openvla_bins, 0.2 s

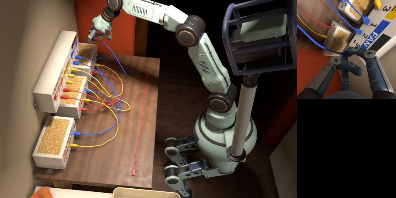R -275 -292 1396, -56 54 63, -83 -40 -39, 21, tips 0 29 103, 14 2 143, -13 2 142. Base. Camera 1129, 7 -66 -74

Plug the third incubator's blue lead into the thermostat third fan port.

113 134 142 127 131 132 11 128 128 128 128 128 128 128 128 128 128 128 128
